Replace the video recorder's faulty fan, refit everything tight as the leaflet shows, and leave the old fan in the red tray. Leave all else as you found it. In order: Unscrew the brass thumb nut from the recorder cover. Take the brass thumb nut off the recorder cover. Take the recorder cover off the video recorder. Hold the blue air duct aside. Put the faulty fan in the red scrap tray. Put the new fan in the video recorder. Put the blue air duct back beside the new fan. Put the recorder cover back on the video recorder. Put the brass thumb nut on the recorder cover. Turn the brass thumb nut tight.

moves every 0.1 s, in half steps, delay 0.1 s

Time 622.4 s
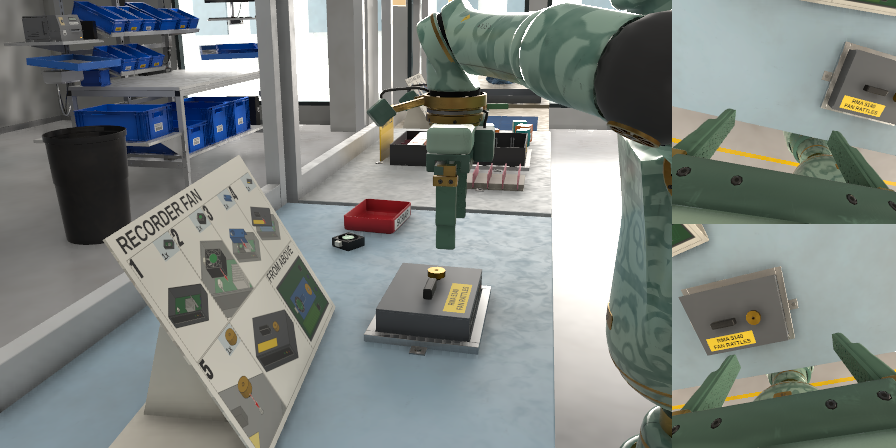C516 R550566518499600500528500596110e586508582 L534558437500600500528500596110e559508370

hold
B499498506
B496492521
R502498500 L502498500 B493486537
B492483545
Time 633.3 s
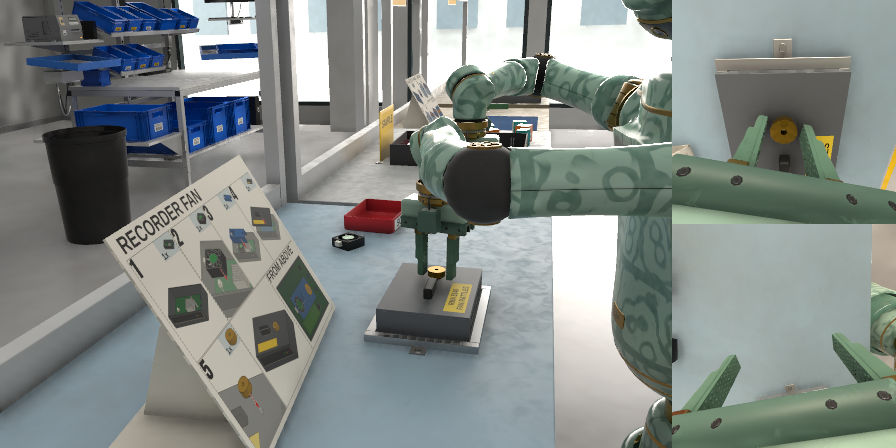C516 R564585563500600500595500470110e614529617 L540600505500600500579500439040e543542433

L502498500500608502500
L502500500502608500500
L500500500502608500500e506542503
L500500500500610502500
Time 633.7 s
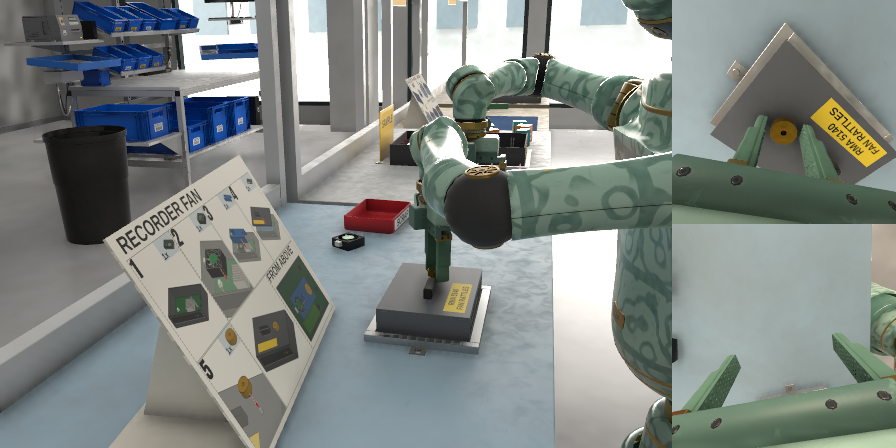C516 R564585564500600500595500470110e614529617 L540600505500600500510500400040e543549433

L502500500500610502500
L500500500502610502500
L500498500502608502500e509538506
L500498498500610502500
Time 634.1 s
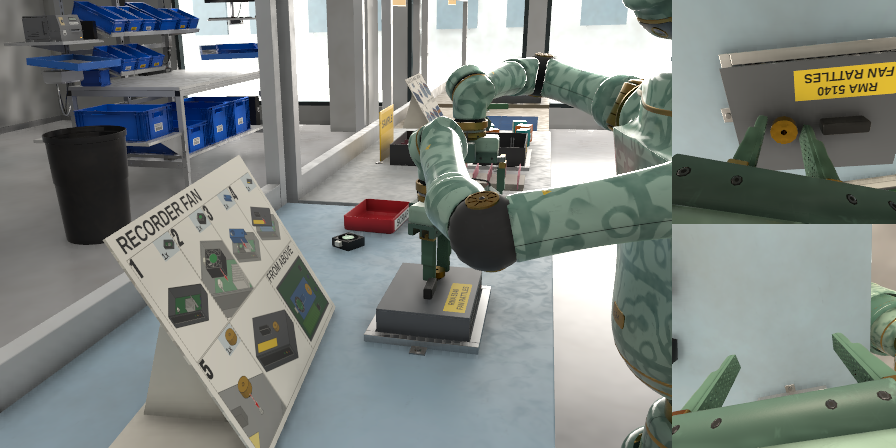C516 R564585564500600500595500470110e614529617 L540600505500600500434500425040e545557434

L502498500500610502500
L502500500500610502500e513536510
L500500500502604502500
L500500500500562500500
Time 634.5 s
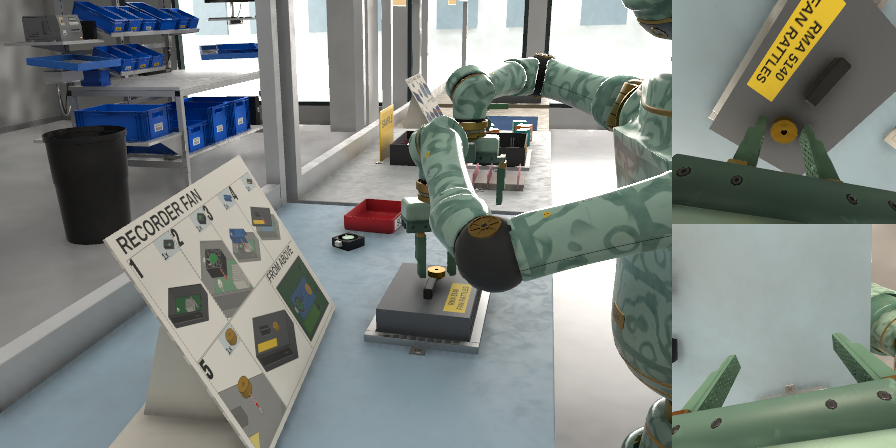C516 R564585564500600500595500470110e614529617 L540600505500600500400500498040e547565436

L502500498500522500500
hold
L500498500
L500498500500498500482
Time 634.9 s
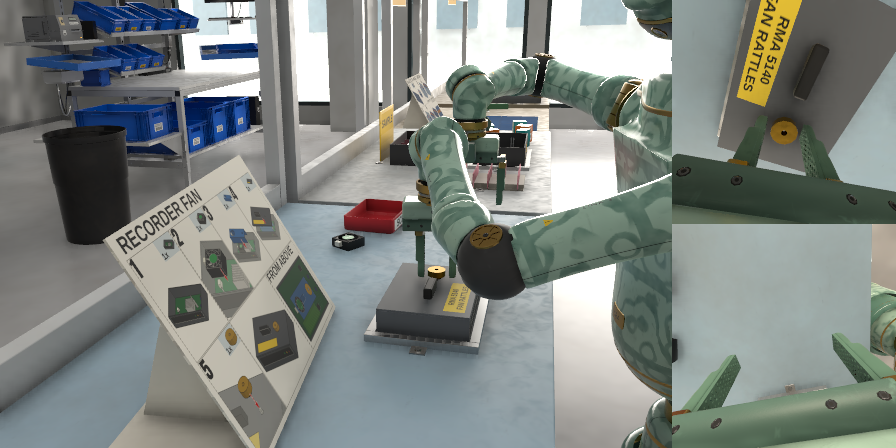C516 R564585563500600500595500470110e614529617 L540600505500600500401500516040e548567437

hold
L500500500500490500500
L500500500500452500500
L500500500498412500492e491474493
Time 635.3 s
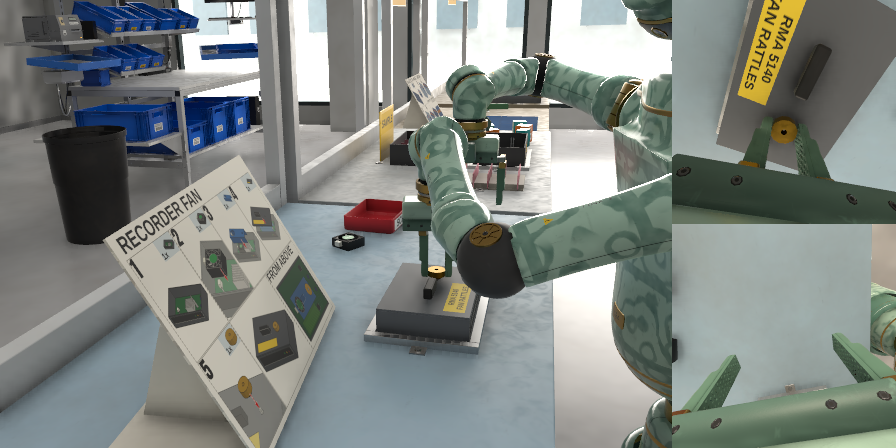C516 R564585563500600500595500470110e614529617 L540600505500600500400500509027e548567437

L500498500498392498500
L500498500498388498500
L502498500500390498500
L502498500500390498500e491468493
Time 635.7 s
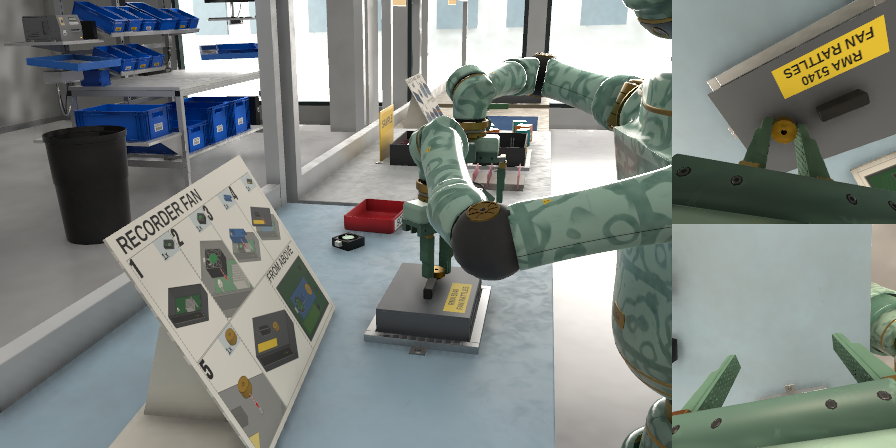C516 R564585563500600500595500470110e614529617 L540600505500600500424500436027e546560435

L502498500500390498500
L502498500500390498500
L502498500501390496500
L502498500501390496500
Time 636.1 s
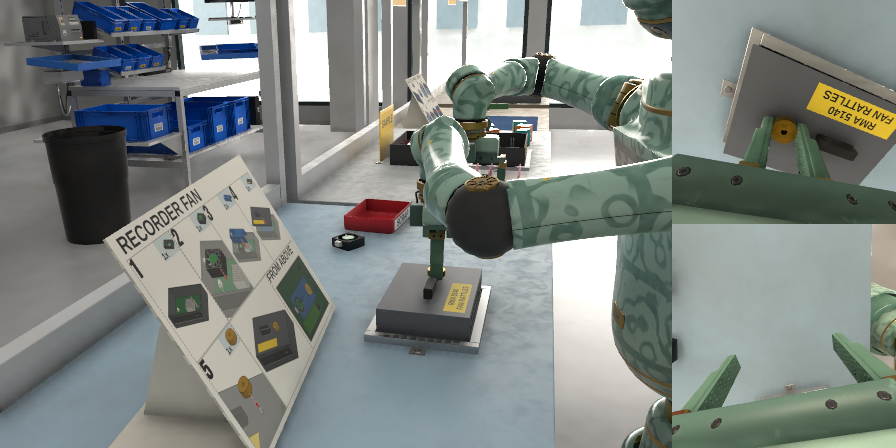C516 R564585563500600500595500470110e614529617 L540600505499600500495500400027e544552434

L502498500500390498500
L502498500500390498500e498468502
L502498500500390498500
L502498500500390498500
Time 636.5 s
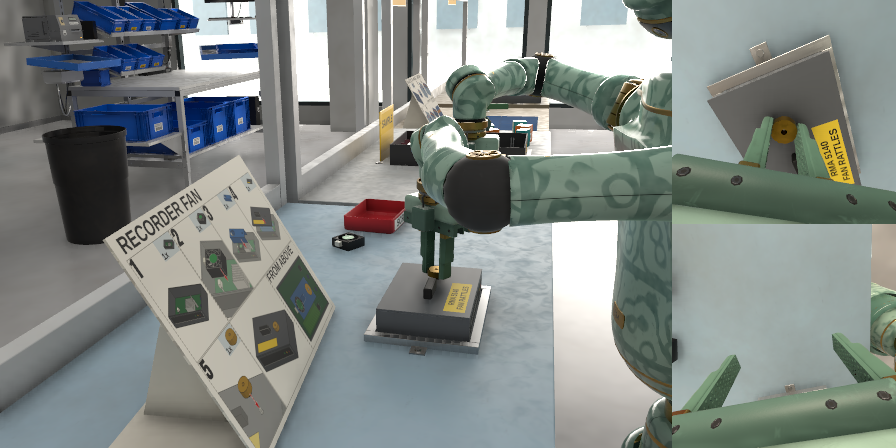C516 R564585563500600500595500470110e614529617 L540600505499600500570501429027e543544433

L502498500500392498500
L502498500501390496500
L502498500501390496500
L502498500498390498500
